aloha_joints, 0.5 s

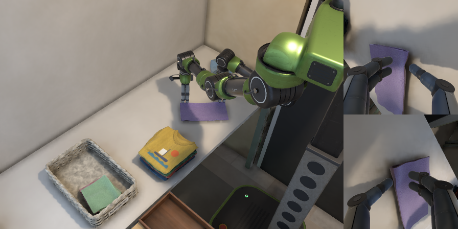R joints -1 4 99 -9 -95 -131, 458 -183 867, -31 35 -88, -58 67 47, 30, tips 0 -24 146, 12 23 147, -12 22 147. L joints -29 45 36 5 -69 157, 603 -52 868, -29 35 -89, 56 -69 -45, 31, tips 0 25 145, 12 -24 146, -12 -24 147. Torso joints 687. Base. Camera -140 978 2050, 44 -54 -72, -77 -64 1
[-0.505, 0.784, 0.631, 0.093, -1.202, 2.739, 0.25, 0.000, 0.025, 0.145, 0.012, -0.024, 0.146, -0.012, -0.024, 0.147, -0.016, 0.064, 1.734, -0.164, -1.660, -2.291, 0.24, 0.000, -0.024, 0.146, 0.012, 0.023, 0.147, -0.012, 0.022, 0.147, 0.687, 0.000, 0.000, 0.000]

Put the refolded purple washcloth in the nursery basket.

[-0.496, 0.648, 0.975, 0.179, -1.345, 2.576, 0.26, 0.000, 0.025, 0.145, 0.012, -0.025, 0.146, -0.012, -0.025, 0.147, 0.018, 0.076, 1.840, -0.185, -1.762, -2.274, 0.24, 0.000, -0.024, 0.146, 0.012, 0.023, 0.147, -0.012, 0.022, 0.147, 0.687, 0.000, 0.000, 0.000]
